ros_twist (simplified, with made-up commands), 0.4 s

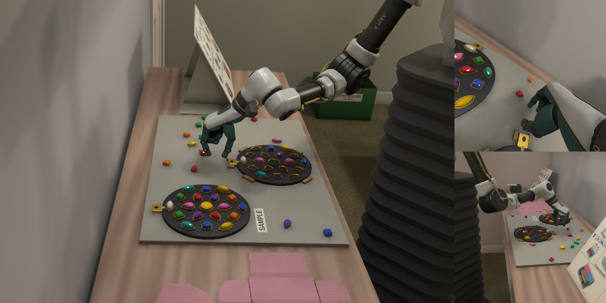R 436 -445 859, 0 0 -100, 58 -82 0, 15, tips 15 26 125, 15 68 125, 6 44 74, -10 40 66, -21 39 59. Base. Camera 1304 328 1510, -67 -57 -49, -67 74 6

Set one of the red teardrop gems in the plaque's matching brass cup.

twist: {linear: {x: 0.090, y: -0.049, z: 0.002}, angular: {x: -0.01, y: -0.01, z: -0.22}}
gripper: {position: 0.015}
thumb: {thumb_x: 0.000, thumb_y: 0.000, thumb_z: 0.000}
index: {index_x: 0.000, index_y: 0.000, index_z: 0.000}
middle: {middle_x: 0.000, middle_y: 0.000, middle_z: 0.000}
ring: {ring_x: 0.000, ring_y: 0.000, ring_z: 0.000}
little: {little_x: 0.000, little_y: 0.000, little_z: 0.000}
cmd_vel: {linear: {x: 0.000, y: 0.000}, angular: {z: 0.000}}
